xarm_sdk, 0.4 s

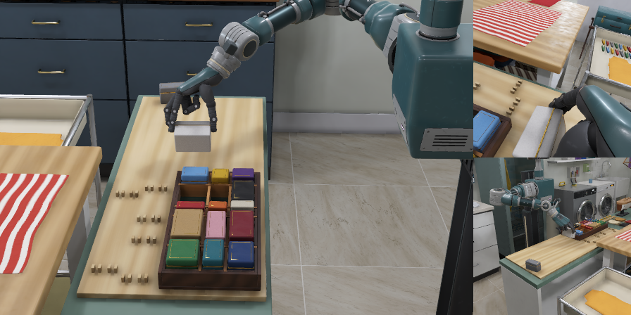R 531 -178 919, -1 45 -89, 100 1 -1, 78, tips 15 1 126, 23 96 127, 6 92 126, -10 43 56, -22 42 51. Base. Camera 411 1326 1647, 1 -88 -47, -100 -2 1
arm.set_servo_cartesian([531.0, -177.8, 918.7, -179.6, -26.8, 90.5])
arm.set_gripper_position(690)
arm.move_thumb(15.0, 0.9, 125.5)
arm.move_index(23.4, 95.5, 127.2)
arm.move_middle(5.8, 92.2, 125.6)
arm.move_ring(-10.0, 43.1, 55.8)
arm.move_little(-22.0, 41.7, 50.7)
base.move(0.0, 0.0, 0.0)

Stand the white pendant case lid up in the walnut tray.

arm.set_servo_cartesian([531.8, -167.9, 923.0, -179.5, -1.5, 90.6])
arm.set_gripper_position(557)
arm.move_thumb(14.8, 16.7, 126.5)
arm.move_index(23.2, 93.4, 128.0)
arm.move_middle(6.0, 79.1, 124.6)
arm.move_ring(-10.1, 43.3, 55.7)
arm.move_little(-21.3, 41.8, 51.4)
